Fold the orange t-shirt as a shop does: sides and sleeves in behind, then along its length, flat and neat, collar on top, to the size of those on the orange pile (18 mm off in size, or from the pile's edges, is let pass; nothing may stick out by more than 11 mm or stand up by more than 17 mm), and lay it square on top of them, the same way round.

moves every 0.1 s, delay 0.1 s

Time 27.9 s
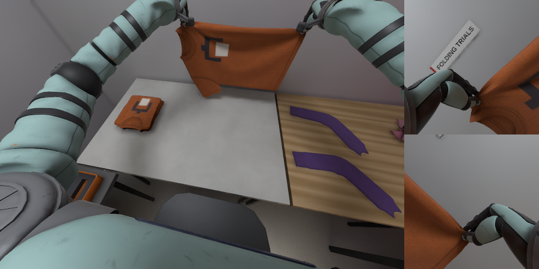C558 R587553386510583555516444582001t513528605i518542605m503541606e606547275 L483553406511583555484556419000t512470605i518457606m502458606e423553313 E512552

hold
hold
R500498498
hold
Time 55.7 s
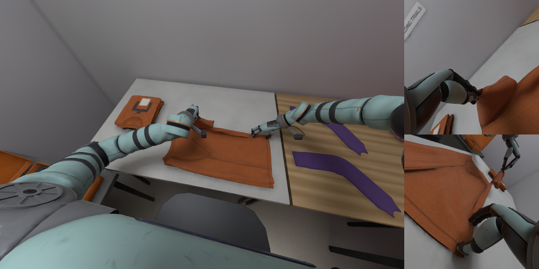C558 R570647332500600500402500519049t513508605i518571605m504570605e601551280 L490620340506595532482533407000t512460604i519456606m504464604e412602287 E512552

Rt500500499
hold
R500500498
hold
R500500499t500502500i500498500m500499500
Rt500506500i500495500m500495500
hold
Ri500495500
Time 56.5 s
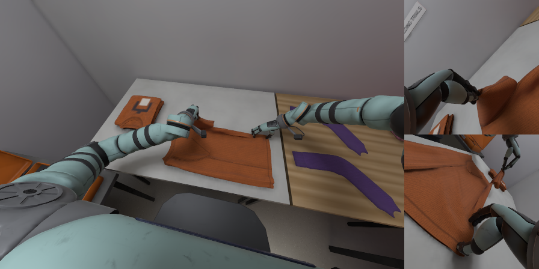C558 R570647331500600500402500519045t513510604i518568605m504568605e600551280 L490620340506595532482533407000t512460604i519456606m504464604e412602287 E512552

Rt500505500i500495500m500496500
Ri500495500m500496500
Ri500495500m500496500
Rt500504500i500495500m500496500
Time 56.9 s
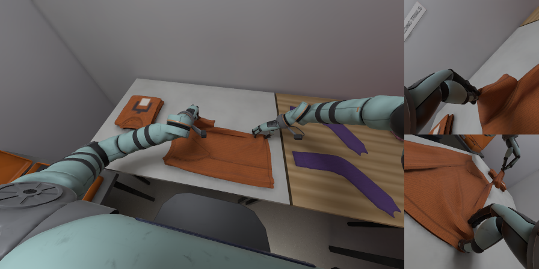C558 R570647331500600500402500519036t512515604i518564605m504563605e601551280 L490620340506595532482533407000t512460604i519456606m504464604e412602287 E512552

Ri500495500m500496500
Ri500495500m500496500
Rt500503500i500495500m500496500
Rt500503500i500495500m500496500
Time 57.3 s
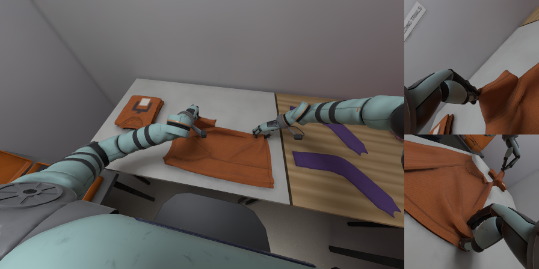C558 R570647332500600500402500519029t513517604i518559605m504559605e601551280 L490620340506595532482533407000t512460604i519456606m504464604e412602287 E512552

Rt500503501i500495500m500496501
Rt500504501i500494500m500496501
Rt500504500i500494500m500495500
Rt500506500i500494500m500494500
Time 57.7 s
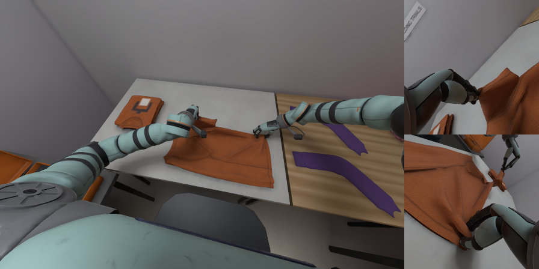C558 R570646332500600500402500519021t513520605i518554606m504554606e601551280 L490620340506595532482533407000t512460604i519456606m504464604e412602287 E512552

Rt500506500i500493500m500494500
Rt500505500i500493500m500494500
Rt500506499i500492499m500494499
Rt500506500i500492499m500494500
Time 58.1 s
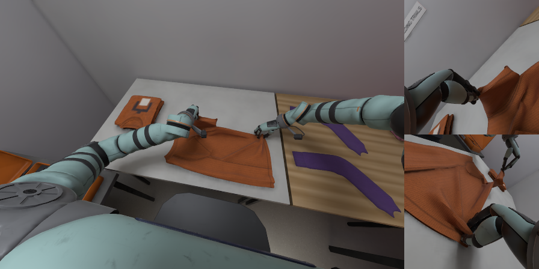C558 R570646332500600500402500519010t512525605i518548606m504548606e601551280 L490620340506595532482533407000t512460604i519456606m504464604e412602287 E512552

Rt500506500i500492498m500494500
Rt500505500i499497499m500495500
Rt500506499m500494499
Rt501512496i499492497m500496497
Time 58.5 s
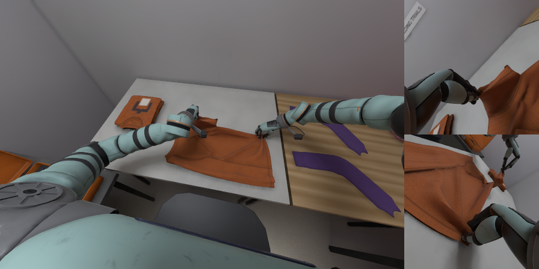C558 R570646332500600500402500519002t512528605i518544606m504543606e600551280 L490620340506595532482533407000t512460604i519456606m504464604e412602287 E512552

Rt503523491i498483493m500492495
Rt504532484i497477489m501489493
hold
hold
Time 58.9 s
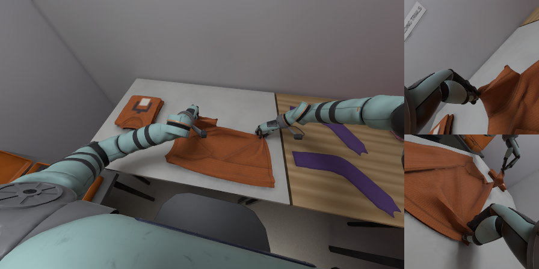C558 R570646332500600500402500519000t512529605i518541605m502542606e600551280 L490620340506595532482533407000t512460604i519456606m504464604e412602287 E512552

Rt505533484i497479489m503488494
hold
hold
Rm501487493
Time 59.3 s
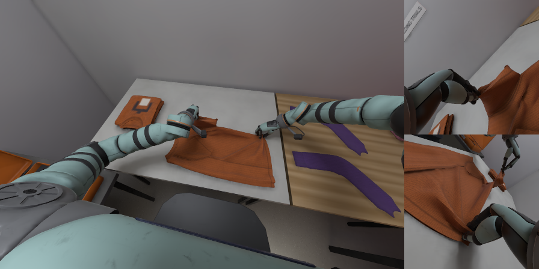C558 R570646332500600500402500519000t512529605i518541605m504543606e600551280 L490620340506595532482533407000t512460604i519456606m504464604e412602287 E512552

hold
hold
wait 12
R500499498501500500500
R499497497502500499500
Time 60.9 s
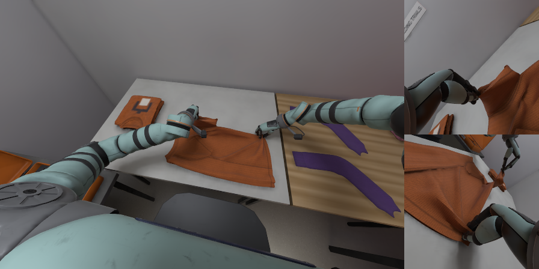C558 R570646332500600500402500519000t512529605i518541605m503542606e601551280 L490620340506595532482533407000t512460604i519456606m504464604e412602287 E512552

R498495495502500499500
R497492494503500500500 L499497499
R496489494504500500500 L498497499501500500500
R496488493504500499500 L498497498
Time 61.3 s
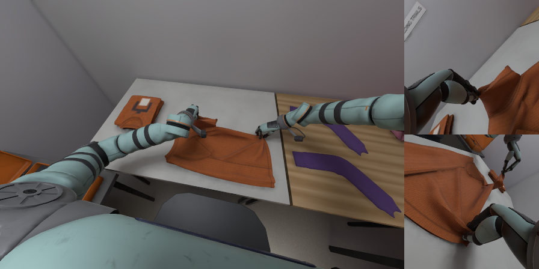C558 R568644330500600504402500519000t512529605i518541605m503542606e602548278 L490620340506594532482533407000t512460604i519456606m504464604e411602287 E512552

R495489492504500499500
R495489493505500499500 L498498499
R495491492505500499500 L498498499
R495492492505500499500 L498498499
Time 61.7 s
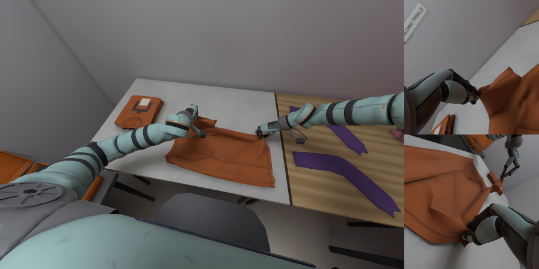C558 R567640327502599512402500519000t512529605i518541605m503542606e606542275 L489619340506594533482533407000t512460604i519456606m504464604e411601286 E512552

R495492492505500499500 L498498498
R495492492505500499500 L498498498501500500500
R496493492505500499500 L499498498
R496493492505500499500 L499499497
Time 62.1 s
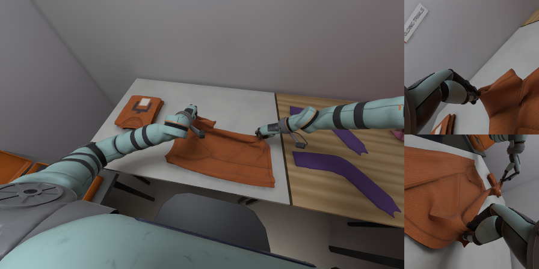C558 R565637324504598519402500520000t512529605i518541605m503542606e609539272 L489619340506594533482534408000t512460604i519456606m504464604e410601286 E512552

R496494493505500499500 L499499497
R496496492505500499500 L498498497
R497497492505500499500 L498499496502500500500
R497498492505499499500 L498500494503500499500
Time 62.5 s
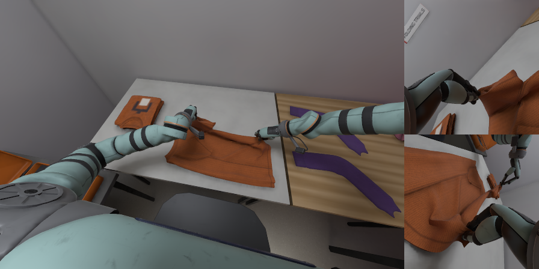C558 R563635321506596527402500520000t512529605i518541605m503542606e612537269 L488619339506594534482535408000t512460604i519456606m504464604e410602285 E512552

R497499492505499499500 L497502489505500499500
R497500492505500500500 L496504483506500499500
R497500492505500500500 L495507479507500499500e490506486
R497500492505500499500 L495509476507500498500e490506484
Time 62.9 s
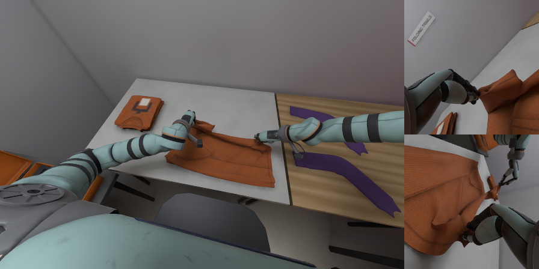C558 R562635319506594534402500519000t512529605i518541605m503542606e615539266 L487621333508591541482542411000t512460604i519456606m504464604e407604281 E512552

R498500492505500499500 L495510477506500498500e491506483
R498500492505500499500 L496510480506500499500
R497501492505500499500 L497512481506500499500
R498501492506500499500 L497515481506500499500
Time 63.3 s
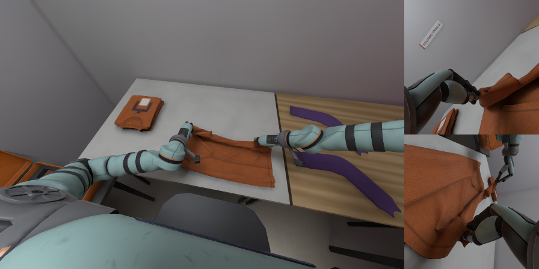C558 R561636316508591541402500519000t512529605i518541605m503542606e618541263 L485626325510586550483551415000t512460604i519456606m504464604e403606274 E512552

R499502492506500499500 L497516483507500499500
R498502492505500499500 L498516484506500499500
R498503493505500499500 L498515485505500499500e498503491
R498504493505500499500 L498513487504500499500
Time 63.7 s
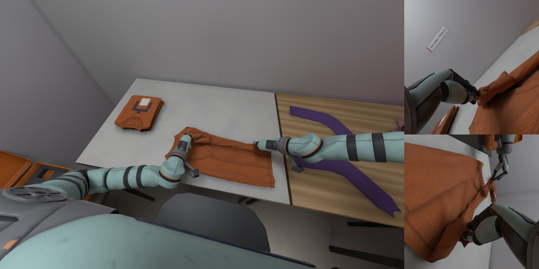C558 R561637313510587549402500519000t512529605i518541605m503542606e621545260 L484633318511581558484559420000t512459604i519456606m504464604e401609267 E512552

R499505493504500499500 L499512490503500499500
R499505494504500499500 L499510492503500499500
R499504495503500500500 L499508493503500499500
R499503495503500500500 L499506494
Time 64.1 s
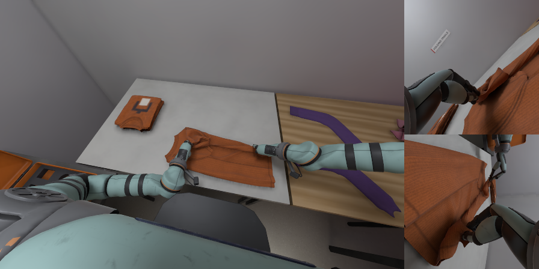C558 R560640311511584554402500519000t512529605i518541605m503542606e623550257 L484638314512578562485563424000t512459604i519456606m504464604e400610263 E512552

R499502496 L499505496501500500500
R499501497 L499503497501500500500
R499500498501500500500
L500500499
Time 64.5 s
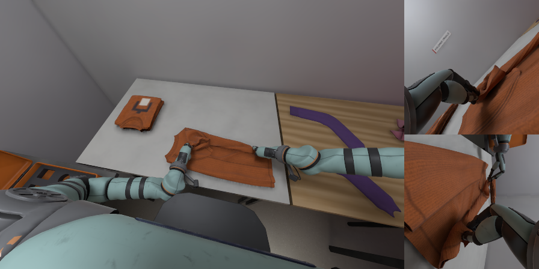C558 R560641310511582556402500519000t512529605i518541605m503542606e623553255 L484640312512577563485564425000t512459604i519456606m504464604e401611262 E512552

hold
hold
R500499500
L499499497501500500500
R501499500 L500499495
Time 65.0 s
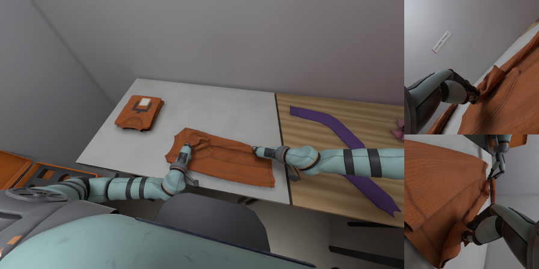C558 R560641310511582556402500519000t512529605i518541605m503542606e624554255 L484641312512577563485564425000t512459604i519456606m504464604e401611262 E512552

R502498501 L500499495
R502498501 L500499494501500499500
R502499501 L500499493
R503499502 L500499493
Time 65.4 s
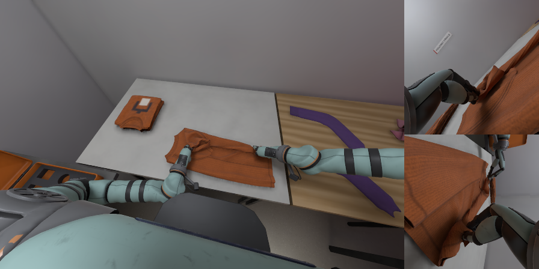C558 R561641310511582556402500519000t512529605i518541605m503542606e624554255 L484641310512576564486565426000t512459604i519456606m504464604e401612260 E512552

R503499502 L500499493501500500500
R502499501 L500499493
R502499501 L501500493
R503499501 L501500493501500500500e501500500
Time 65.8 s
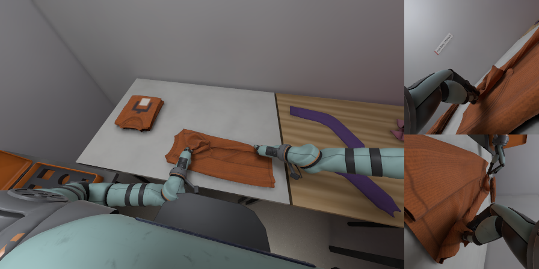C558 R562641312511582556402499519000t512529605i518541605m503542606e624554254 L484641307512575565486566426000t512459604i519456606m504464604e401613258 E512552

R503499501 L500499493
R502499501 L500499493
R501499501 L500500494
R501499501 L499499496501500499500
